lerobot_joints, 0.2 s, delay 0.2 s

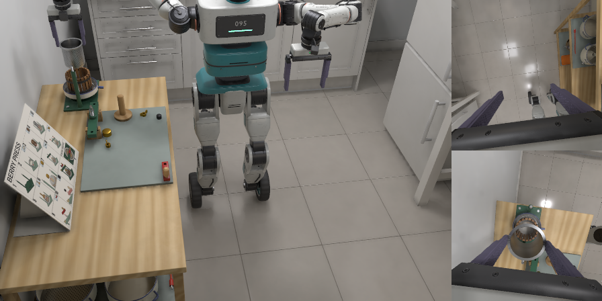R joints 56 145 -79 77 -61 87 115, -43 -714 285, 0 0 -100, 1 100 0, 100. L joints 114 34 -92 83 -71 103 -129, 492 181 335, 0 0 -100, 0 -100 0, 128. Torso joints 384. Base. Camera 1965 -367 1354, -74 13 -66, 16 99 1
{"right_j1.pos": 56.3, "right_j2.pos": 145.4, "right_j3.pos": -78.8, "right_j4.pos": 77.5, "right_j5.pos": -61.3, "right_j6.pos": 87.4, "right_j7.pos": 114.8, "right_grip.pos": 78, "left_j1.pos": 114.1, "left_j2.pos": 33.7, "left_j3.pos": -92.2, "left_j4.pos": 83.3, "left_j5.pos": -71.1, "left_j6.pos": 103.2, "left_j7.pos": -128.5, "left_grip.pos": 100, "t1.pos": 384.5, "forward.pos": 0.0, "left.pos": 0.0, "turn_left.pos": 0.0}

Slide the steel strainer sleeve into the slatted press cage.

{"right_j1.pos": 58.1, "right_j2.pos": 145.0, "right_j3.pos": -81.9, "right_j4.pos": 79.6, "right_j5.pos": -62.4, "right_j6.pos": 84.3, "right_j7.pos": 115.7, "right_grip.pos": 67, "left_j1.pos": 114.1, "left_j2.pos": 33.7, "left_j3.pos": -92.2, "left_j4.pos": 83.4, "left_j5.pos": -71.2, "left_j6.pos": 103.2, "left_j7.pos": -128.5, "left_grip.pos": 100, "t1.pos": 384.8, "forward.pos": 0.0, "left.pos": 0.0, "turn_left.pos": 0.0}
